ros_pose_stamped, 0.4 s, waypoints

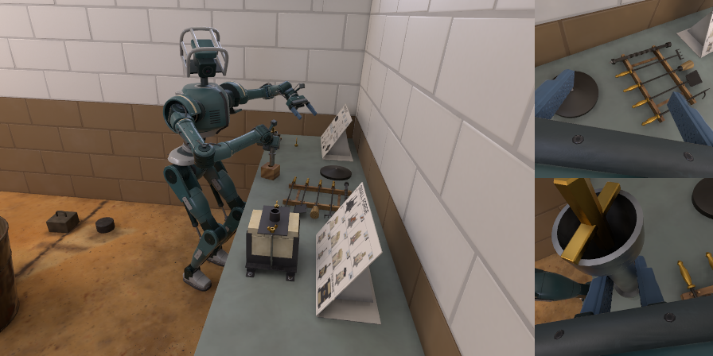R 398 50 211, -12 78 -61, 99 15 0, 26. L 492 268 341, 78 -30 -55, -36 -93 0, 110. Base. Camera 1100 -1409 826, -40 80 -44, 89 46 2
right_pose: {position: {x: 0.3984, y: 0.0500, z: 0.2114}, orientation: {x: -0.584, y: -0.681, z: -0.287, w: 0.336}}
right_gripper: {position: 0.0262}
left_pose: {position: {x: 0.4915, y: 0.2683, z: 0.3412}, orientation: {x: 0.865, y: -0.160, z: 0.468, w: 0.084}}
left_gripper: {position: 0.1100}
base: {forward: 0.0000, left: 0.0000, turn_left: 0.000}

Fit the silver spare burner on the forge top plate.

right_pose: {position: {x: 0.4536, y: -0.0484, z: 0.2439}, orientation: {x: -0.718, y: -0.535, z: -0.358, w: 0.264}}
right_gripper: {position: 0.0002}
left_pose: {position: {x: 0.4917, y: 0.2682, z: 0.3410}, orientation: {x: 0.865, y: -0.163, z: 0.467, w: 0.082}}
base: {forward: 0.0000, left: -0.0001, turn_left: 0.000}
